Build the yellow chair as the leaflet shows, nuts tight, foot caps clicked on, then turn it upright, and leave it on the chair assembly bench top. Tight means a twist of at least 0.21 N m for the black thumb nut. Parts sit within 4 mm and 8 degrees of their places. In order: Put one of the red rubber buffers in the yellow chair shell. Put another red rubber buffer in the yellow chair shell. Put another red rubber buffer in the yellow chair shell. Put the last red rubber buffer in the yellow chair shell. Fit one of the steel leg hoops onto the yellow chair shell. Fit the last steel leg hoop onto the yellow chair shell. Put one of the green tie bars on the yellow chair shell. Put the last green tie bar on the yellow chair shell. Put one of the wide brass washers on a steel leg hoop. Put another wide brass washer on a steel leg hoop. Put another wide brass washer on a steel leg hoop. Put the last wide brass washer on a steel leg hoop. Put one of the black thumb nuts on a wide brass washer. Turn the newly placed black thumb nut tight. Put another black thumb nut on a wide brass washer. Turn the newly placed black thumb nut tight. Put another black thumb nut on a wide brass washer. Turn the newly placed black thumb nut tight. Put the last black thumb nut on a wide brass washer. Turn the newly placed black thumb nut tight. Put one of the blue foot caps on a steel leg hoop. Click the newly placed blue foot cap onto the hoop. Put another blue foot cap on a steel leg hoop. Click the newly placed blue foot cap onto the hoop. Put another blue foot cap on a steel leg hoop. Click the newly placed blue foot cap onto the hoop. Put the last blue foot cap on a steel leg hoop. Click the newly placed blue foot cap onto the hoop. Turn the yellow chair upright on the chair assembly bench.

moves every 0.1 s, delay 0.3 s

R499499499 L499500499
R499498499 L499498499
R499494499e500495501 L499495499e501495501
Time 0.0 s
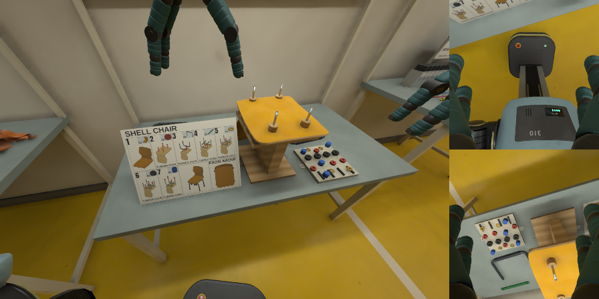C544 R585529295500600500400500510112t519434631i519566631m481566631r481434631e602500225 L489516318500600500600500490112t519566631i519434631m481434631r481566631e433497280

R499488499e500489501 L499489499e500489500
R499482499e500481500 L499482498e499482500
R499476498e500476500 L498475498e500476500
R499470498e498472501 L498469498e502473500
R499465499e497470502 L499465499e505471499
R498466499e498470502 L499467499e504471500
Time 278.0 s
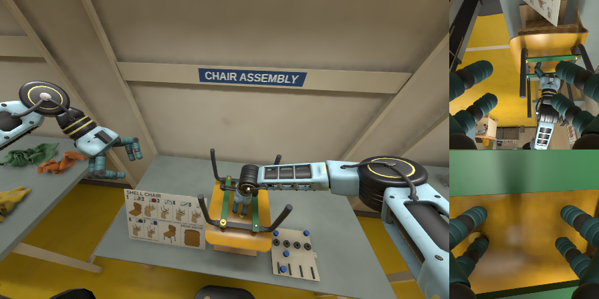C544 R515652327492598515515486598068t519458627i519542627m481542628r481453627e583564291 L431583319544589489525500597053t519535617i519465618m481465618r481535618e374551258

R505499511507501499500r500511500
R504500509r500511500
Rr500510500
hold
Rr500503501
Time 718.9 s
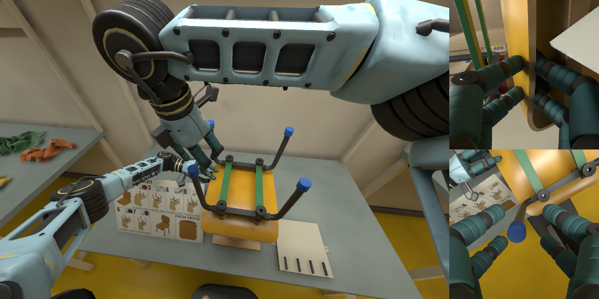C544 R485559307513598516578500437035t519474631i519526631m481526631r481474631e553511282 L488629345596517478485598512001t518510630i519493630m481494630r481511631e413584292

R502509498
R501511499
R501512499
R501513499
R501513498
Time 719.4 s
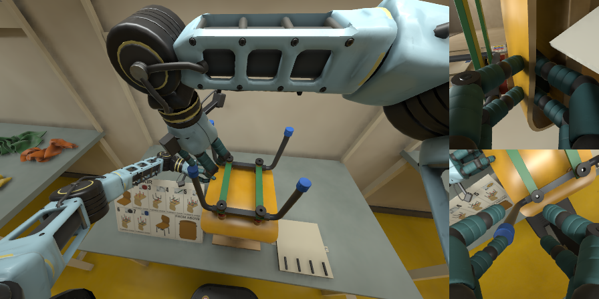C544 R488562305513598516578500437035t519474631i519526631m481526631r481474631e556511282 L488629345596517478485598512001t518510630i519493630m481494630r481511631e413585293

Rr500499501
hold
Rr500498503
hold
Rr500499504
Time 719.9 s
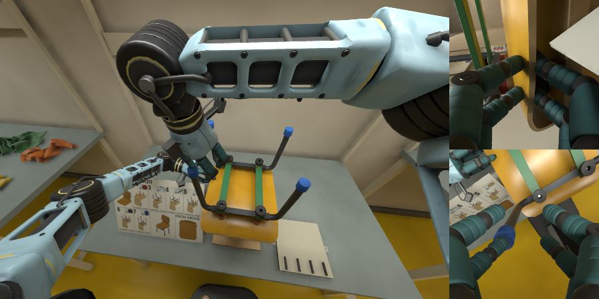C544 R488564305512598517578502437035t519474631i519526631m481526631r481475629e557512283 L488629345596517478485598512001t518510630i519494630m481494630r481511631e413585293

R502508499r500499504
R502503499r500499505
R503498499 Li500535473m500536472r500461470
R502494499
R501491499
R497490502500500498500r500498501
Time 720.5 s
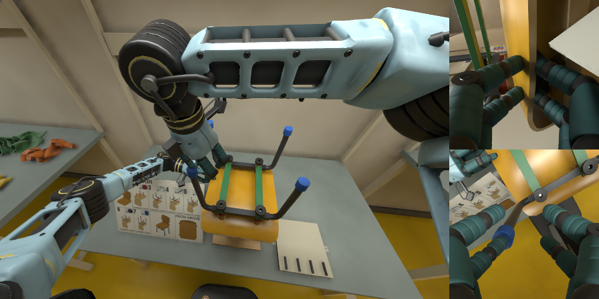C544 R488564305510598517578502437035t519474631i519526631m481526631r481474630e557512283 L488629346596517478485598512001t518510630i519494630m481494630r481511631e413585293

R493489505r500499499
R489493508r500500498
R487497510r500501498
R489505508
R493512505
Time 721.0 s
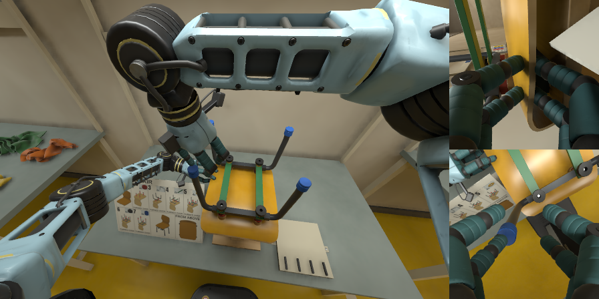C544 R487561306513598516578500437035t519474631i519526631m481526631r481473633e555511282 L488629345596517478485598512001t518510630i519494630m481494630r481511631e413584293

R497518502
R500519500
R501515499
hold
hold
